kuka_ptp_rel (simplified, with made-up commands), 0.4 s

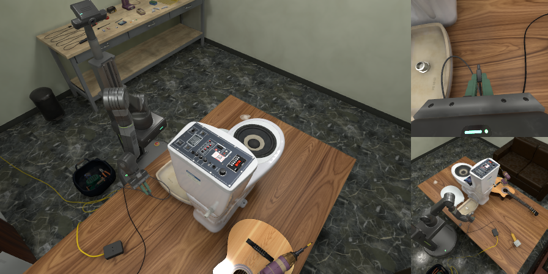R joints 53 52 112 -67 -26 27, 418 -370 90, 57 -9 -82, -15 -99 0, 10. Torso joints 405. Camera 1033 -745 1351, -34 55 -77, 85 53 1

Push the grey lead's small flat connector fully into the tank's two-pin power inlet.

GRIP(0.0)
SET_torso({t1 35.1})
